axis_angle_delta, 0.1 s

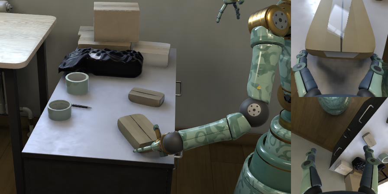R 353 54 968, 0 0 -100, 0 100 0, 83, tips 0 -50 96, 0 49 97. L 185 478 634, 80 -8 -59, -10 -100 0, 83, tips 0 60 90, 0 -59 91. Camera -876 1205 1502, 74 -48 -47, -53 -85 5

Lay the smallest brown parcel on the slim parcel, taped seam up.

right position: 0.0 0.0 0.0
left position: -0.2 0.0 0.5; thumb: 0.0 0.3 -0.2; index: 0.0 -0.3 -0.2
